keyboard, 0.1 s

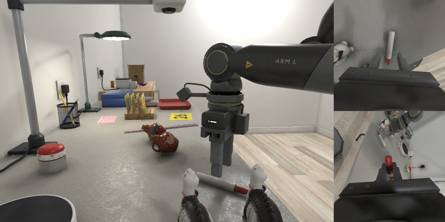R 166 70 712, -36 45 -82, -59 -79 -17, 16. L 112 206 403, 1 100 0, 57 0 82, 45. Camera 259, 0 22 98, 100 1 0

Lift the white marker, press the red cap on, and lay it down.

R> x16 L> f9
